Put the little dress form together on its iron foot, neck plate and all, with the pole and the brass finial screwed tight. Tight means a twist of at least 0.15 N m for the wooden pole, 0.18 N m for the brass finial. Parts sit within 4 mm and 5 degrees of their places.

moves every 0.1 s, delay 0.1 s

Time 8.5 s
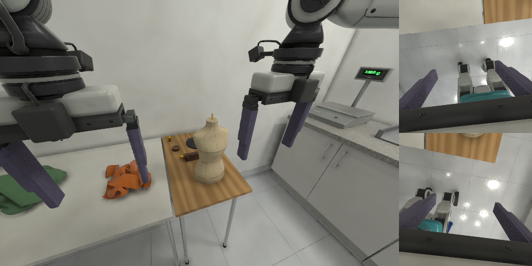C530 R540550316499600500594501535128e606493281 L456553290500600500593500536128e398498244 E480530

hold
B500500497
B500500489
B500500478
R501500500 B500500466
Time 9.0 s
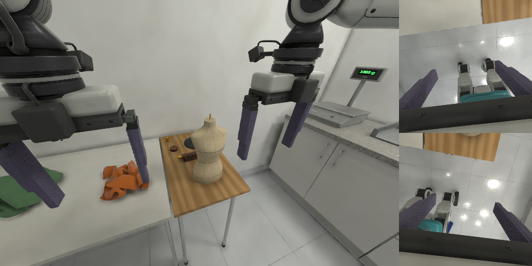C530 R540550316500600500594500535128e605493282 L456553290500600500593500536128e398498243 E480530

L501500500 B500500456
R501500500 B500500448
B500500440
R501500500 L501500501 B500500433
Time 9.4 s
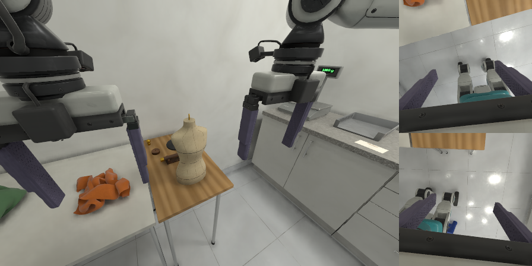C530 R540550316499600500594501535128e604493283 L456553290500600500593500536128e397498241 E480530

B500500429
B500500426
B500500424
R500500499 B500500424
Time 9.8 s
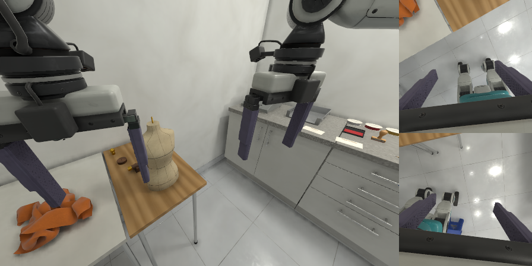C530 R540550316499600500594501535128e604493283 L456553290500600500593500536128e397498241 E480530

B500500426
B500500429
B500500434
B500500441
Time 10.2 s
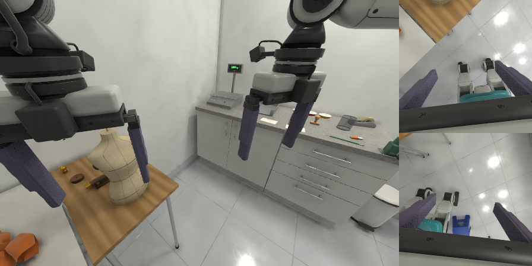C530 R540551316499600500594501535128e604493283 L456553290500600500593500536128e397498241 E480530

B500500449
L499500499 B500500457
R499500500 B500500467
B500500478
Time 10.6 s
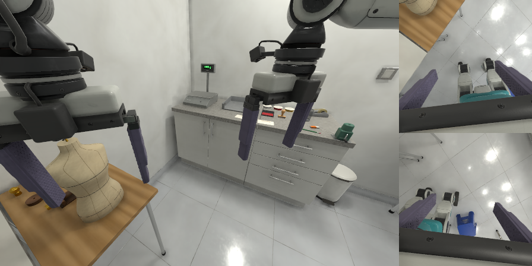C530 R540551316499600500594501535128e605493282 L456553290500600500593500536128e398498243 E480530

B500500489
R499500501 L499500500 B502500494
B506500489
R499500501 B512500478
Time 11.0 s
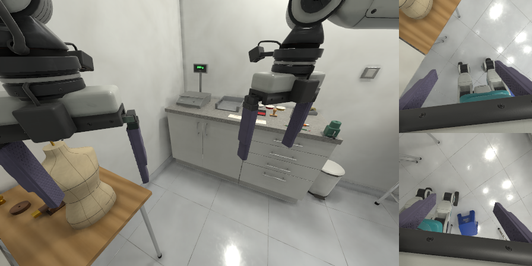C530 R540551316499600500594501535128e606493281 L456553290500600500593500536128e398498243 E480530

R501500501 B519499467
B525499456
B530499447
L501500501 B534498440
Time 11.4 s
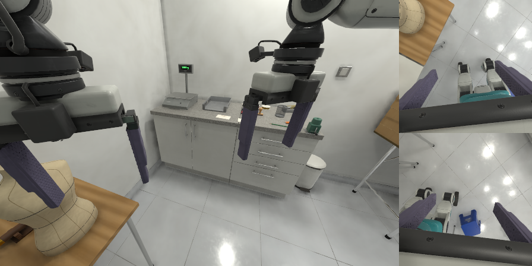C530 R540550316499600500594500535128e605493281 L456553290500600500593500536128e398498240 E480530

B537498433
R501501500 B539497428
B541497425
R501500500 B542497424
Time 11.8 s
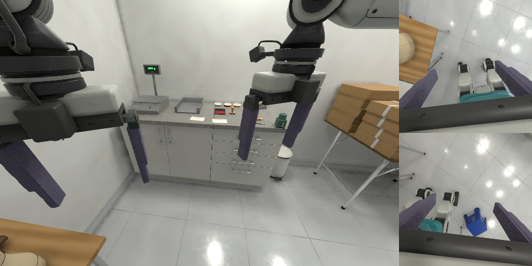C530 R540551316499600500594501535128e605493281 L456553290500600500593500536128e398498239 E480530

B542497424
B541497426
B539498430
B536498435
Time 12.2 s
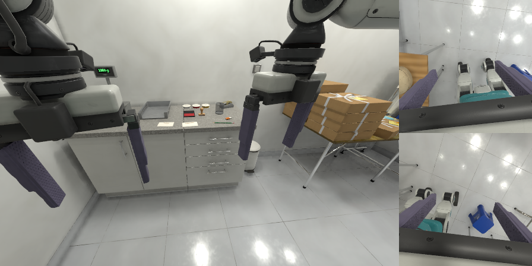C530 R540551316499600500594501535128e605493281 L456553290500600500593500536128e398498239 E480530

B533498441
B529498449
B523499458
R499499499 B517500468
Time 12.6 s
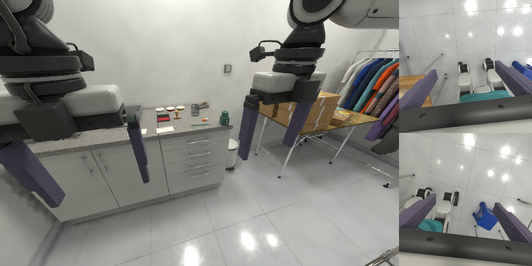C530 R540551316499600500594501535128e605493280 L456553290500600500593500536128e398498241 E480530

R499499499 B511500479
L499500499 B506500491
R500500500 L499500499 B503500502
B506500513
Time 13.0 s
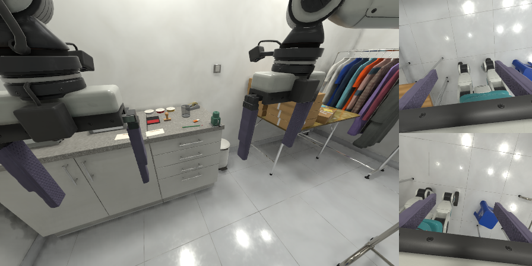C530 R540551316499600500594501535128e606493280 L456553290500600500593500536128e398498244 E480530

B513500524
R498501501 B520501535
R498501502 B525501544
B530501553
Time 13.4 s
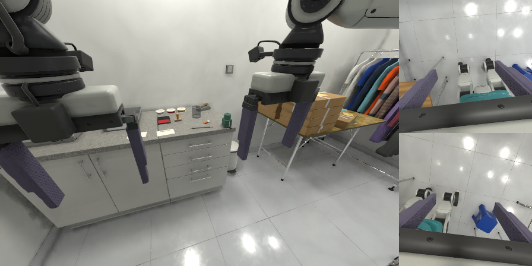C530 R540551316499600500594501535128e607493277 L456553290500600500593500536128e399498244 E480530

L499500499 B534502561
R499500501 B537502567
B539503572
R499500500 B541503575
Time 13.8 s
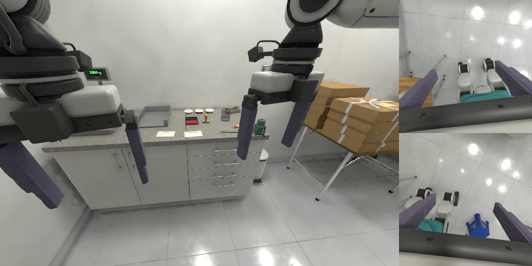C530 R539550316500600500594501535128e608493276 L456553289500600500593500536128e399498244 E480530

B542503576
B542503575
B540503573
B538502570
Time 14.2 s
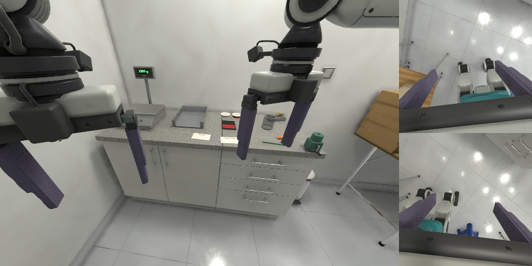C530 R539550316500600500594500535128e608492275 L456553289500600500593500536128e399498244 E480530

B535502565
B531502558
B527502549
B522501540
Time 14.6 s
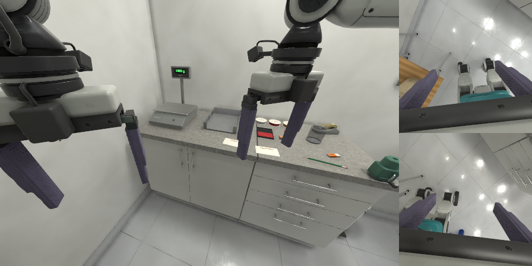C530 R539550316500600500594500535128e607492277 L456553289500600500593500536128e399498244 E480530

R501500499 B516500530
B510500519
hold
R501499499 L501499500
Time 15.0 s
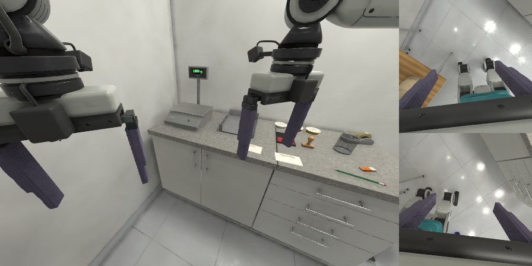C530 R539551316500600500594500535128e606492280 L456553289500600500593500536128e398498243 E480530

hold
R501500500 L501500500
hold
hold
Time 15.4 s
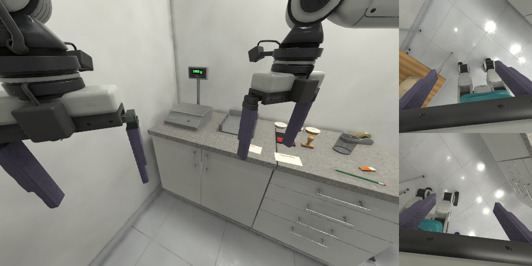C530 R540550316499600500594501535128e605493281 L456553290500600500593500536128e398498244 E480530

hold
E501500
E512500
E534500
E563500
E594500
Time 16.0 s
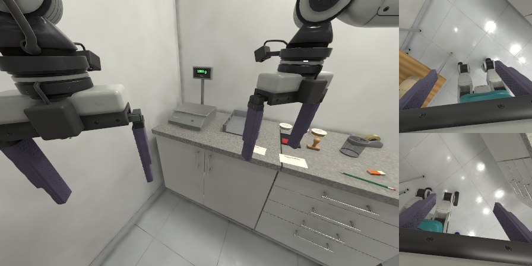C530 R544550314499600500595501531128e608493275 L459553292500600500595500531128e399498249 E483530

E620500
E641500
E653500
E658500
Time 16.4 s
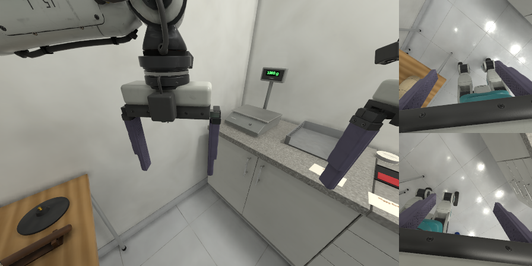C530 R579550284500600500599501483128e618493220 L494553303500600500599500483128e420498293 E510530

E654500
E642500
E622500
E596500
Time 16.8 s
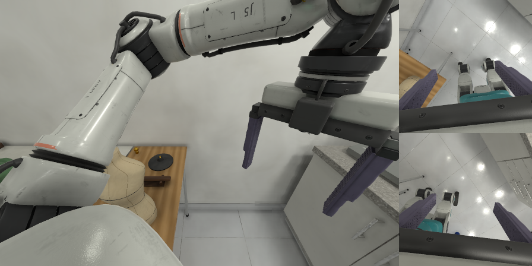C530 R597550221500600500566501425128e586493147 L543553290500600500566500425128e480498329 E549530

E565500
hold
hold
hold
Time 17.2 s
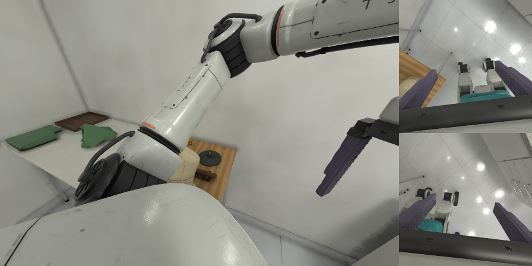C530 R589550188500600501536501407128e554493122 L562553272500600500536500407128e515498330 E569530

hold
hold
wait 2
L499502505501499500460
L497505512502496500460
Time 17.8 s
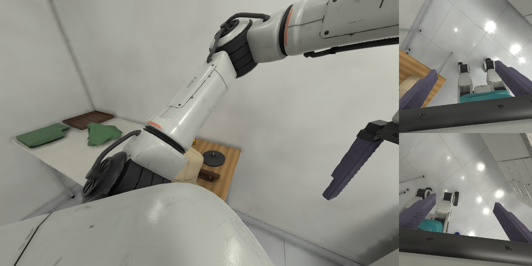C530 R588550187500600501535501406128e552493121 L562553271500600500535500406128e517498329 E570530

L495512522505493501460
L493519532508489501500
L491526542513482501460e489502510
L488530549517477500460e489499507
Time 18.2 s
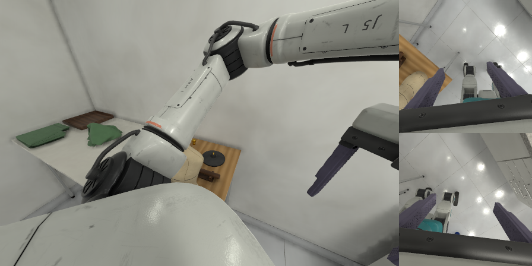C530 R588550187500600501535501406128e552493121 L560560283498600510548509413083e514499333 E570530

L487530553520473498475e492499505
L487531555523470496500e497500503
L486531555523468494500e501502501
L486531554522466493500e503504501
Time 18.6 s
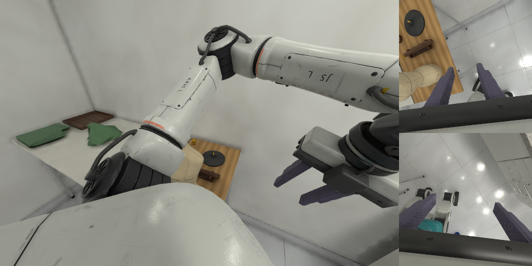C530 R588550187500600501535501406128e552493121 L554574306491592538580530448050e511500336 E570530

L486531553521465492500
L485531552519465492500
L484531551517464493500
L483532549515462494500
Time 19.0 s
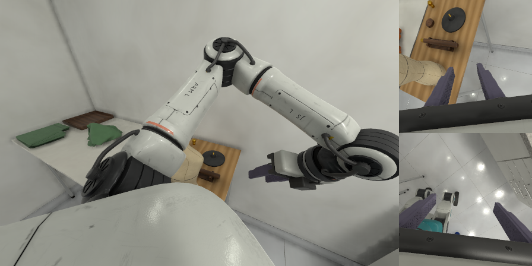C530 R588550187500600501535501406128e552493121 L547588330474579555596527507050e512504338 E570530

L483533548514462495500e506522509
L484533547513462497500
L484532546513464499500e507535511
L484532545513467501500e507540510
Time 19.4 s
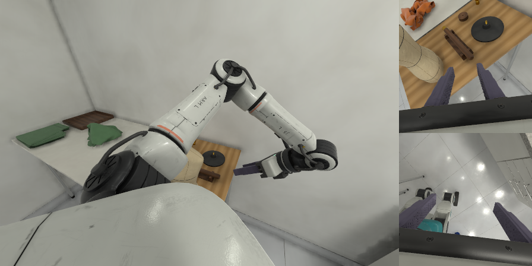C530 R588551187500600501535501406128e552493121 L539603352446569548575514565050e515514342 E570530

L484534542512472502500e505544509
L485535536511478502500e505544506
L486534526508486501500e504536503
L489531515504493500500e500529503
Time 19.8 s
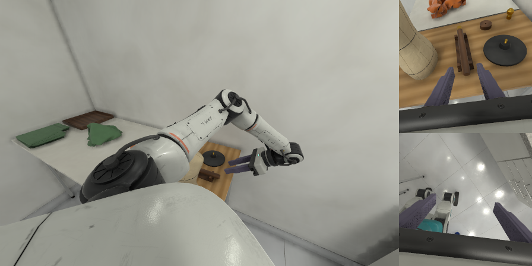C530 R588550187500600501535501406128e552493121 L531617369427559533543503590050e518533345 E570530

L492524507e498519503
L495516503501500499500
L498508501
hold
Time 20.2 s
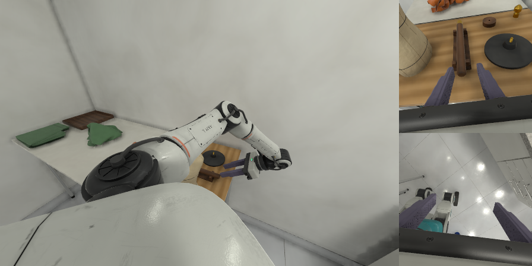C530 R588550187500600501535501406128e552493121 L528626372425559532539500592050e518542346 E570530

hold
hold
L496504497499501500500
L491508495
L487512497500502500500
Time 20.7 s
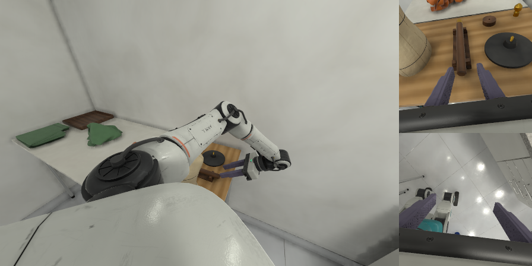C530 R588550187500600501535501406128e552493121 L527627371426559532540500592050e517542347 E570530

Re501500500 L487515500500502500500e491508506
L490514501e491511505
L492511502e492509504
L494508503
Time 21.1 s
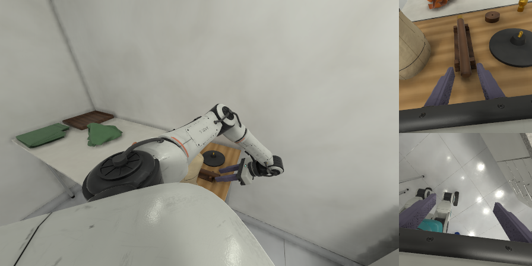C530 R588550187500600500535500406128e552493121 L522633371426559533542500591050e514546349 E570530

L496506502
L496505502
L497504501
hold
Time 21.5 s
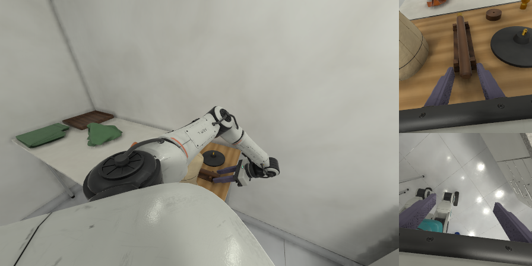C530 R588550187500600501535501406128e552493121 L520636372426559533542500591050e513547350 E570530

hold
hold
L498500502500501500500
L496500503
L497500502
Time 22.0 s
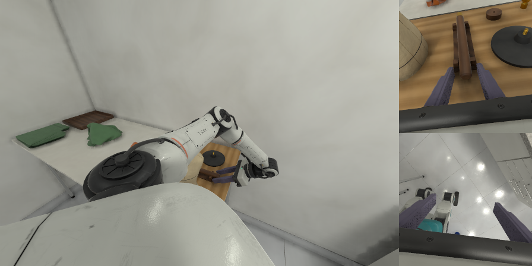C530 R588550187500600501535501406128e552493121 L519637372427559534542501591050e512548350 E570530

L499500500
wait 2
L500500500500500500460
L500500500500500500460
L500500500500500500460
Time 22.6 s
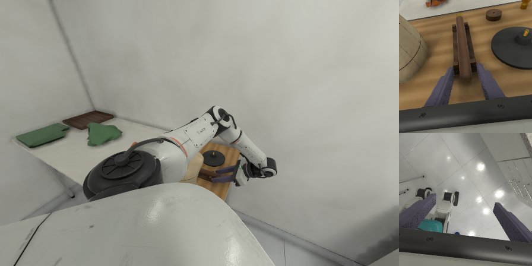C530 R588550187500600501535500406128e552493121 L518637373427559534542500591050e511547350 E570530

hold
L500500500500500500469
hold
L500499500
L500493500
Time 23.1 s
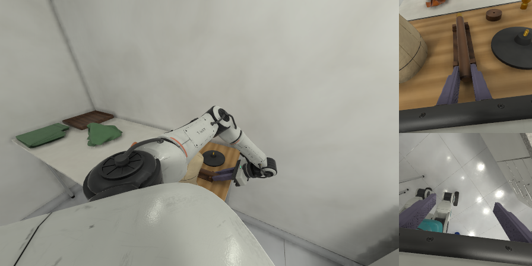C530 R588550187500600501535500406128e552493121 L518637373427559534542500591024e511547350 E570530

L500485501
L500477502501499499500
L502471503502497498500
L507468510505491494500
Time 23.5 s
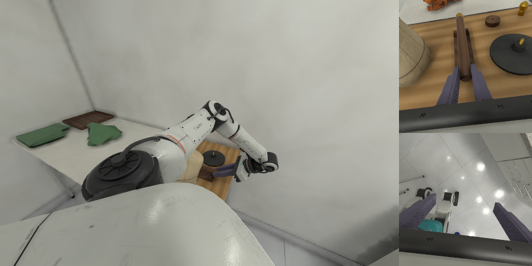C530 R588550187500600501535500406128e552493121 L519629373428560534542499591024e509543352 E570530

L511467519508485489500
L515467527510480486500
L517467532511476485500
L516470535512472486500
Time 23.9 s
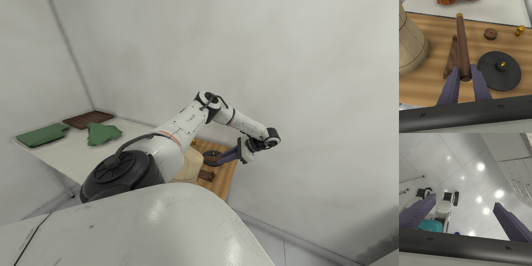C530 R588550187500600501535500406128e553493121 L524614383432570523515482597024e503536354 E570530

L513473535513469488500
L501476526514467490500
L490477516515466491500
L488476511518466492500
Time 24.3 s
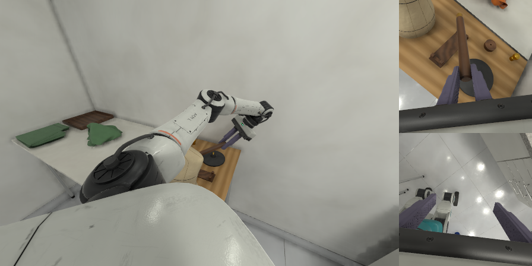C530 R588550187500600500535500406128e552493121 L526603395439579505462465586024e506535353 E570530

L495475510520468493500
L509471516523474491500
L521467521526480490500
L522466517526485489500e491477498
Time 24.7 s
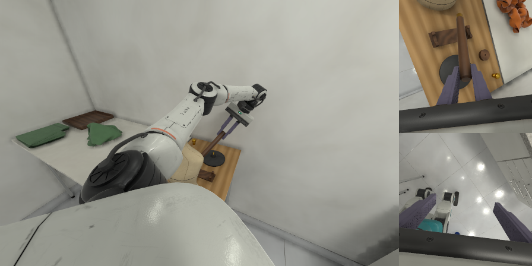C530 R588550187500600501535500406128e552493121 L527590402450586507425452545024e500529354 E570530

L516467510525487488500
L504472499523487486500
L496476489521487485500
L491478483520485484500
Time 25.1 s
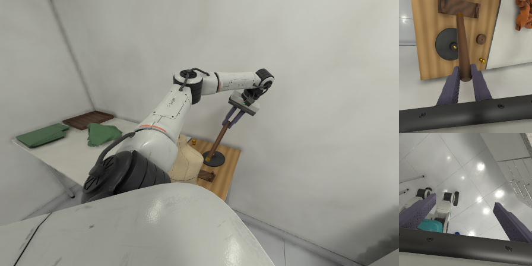C530 R588551187500600500535501406128e552493121 L533577404464588532409459510024e490521355 E570530

L489479479521481481500
L488484478521479479500
L490493481516482482500
L494502487509487488500
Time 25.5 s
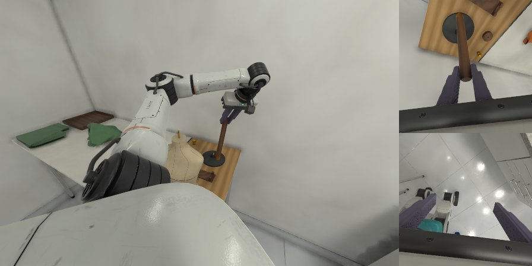C530 R588551187500600501535501406128e553493121 L528569396479582553403491476024e470524358 E570530

L497509494503493495500
L499510498501498499500
L499506499500499500500
hold
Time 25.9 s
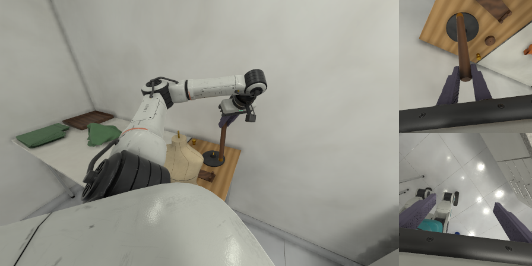C530 R588551187500600500535500406128e552493121 L527572393481581556406500467024e466528358 E570530

hold
L499499505
L496500511
L494500517
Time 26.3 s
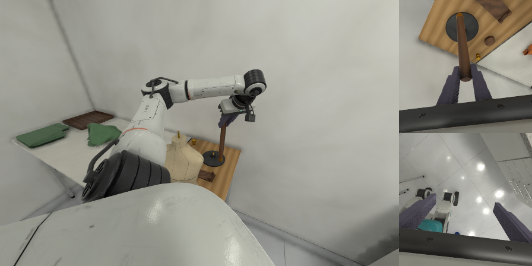C530 R588551187500600501535501406128e552493121 L526572395480581555406500466024e465528358 E570530

L492500522
L491501527
L490501529
L489501529
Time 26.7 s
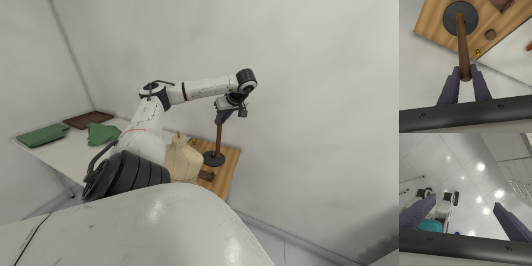C530 R588551187500600501535501406128e552493121 L523573405480581555406500466024e463531358 E570530

L491502525
L495503517
L497504508
L499502503
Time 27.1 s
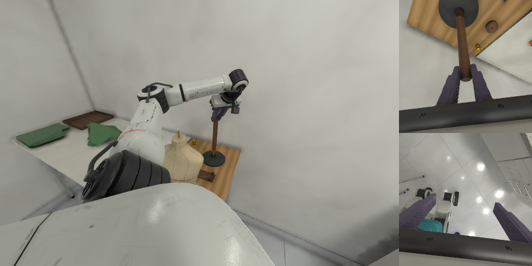C530 R588551187500600501535501406128e552493121 L519574415480581555406500466024e461533358 E570530

hold
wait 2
L500501499
L499502499
L499503499
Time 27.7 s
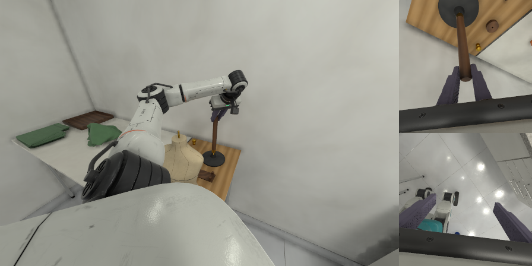C530 R588551187500600501535500406128e552493121 L519575415480581555406500466024e461533358 E570530

L500505499499500500500
L500505500
L500505500
L500506500
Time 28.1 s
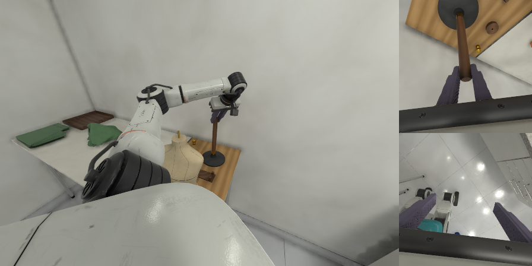C530 R588551187500600501535501406128e553493121 L519577415480581555406500466024e461533358 E570530

L500500501
hold
hold
hold
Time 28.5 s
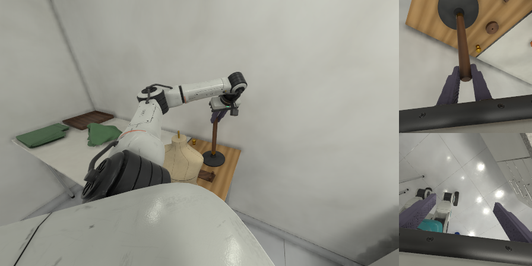C530 R588551187500600500535500406128e552493121 L519576415480582554406500466024e461533358 E570530

hold
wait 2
L500502500
L499503500501500500500
L499505500
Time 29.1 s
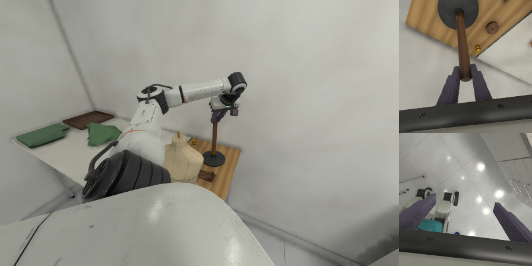C530 R588551187500600501535501406128e553493121 L519577415480581555406500466024e461534358 E570530

L499507501
L500501501
hold
hold
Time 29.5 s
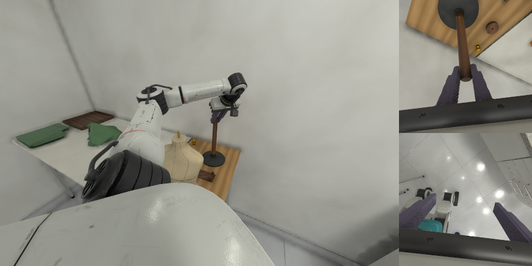C530 R588551187500600501535501406128e552493121 L519577415480581555406500466024e460534358 E570530

hold
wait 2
L500499501
L500497501
hold
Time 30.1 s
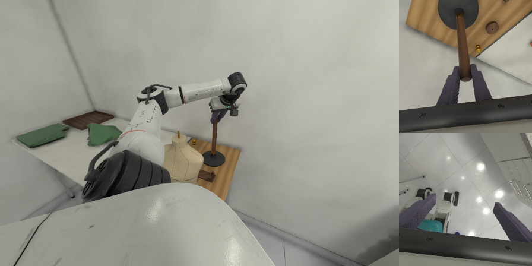C530 R588551187500600501535501406128e552493121 L519576415480581555406500466024e460534358 E570530

hold
hold
hold
L500499501
L500499502
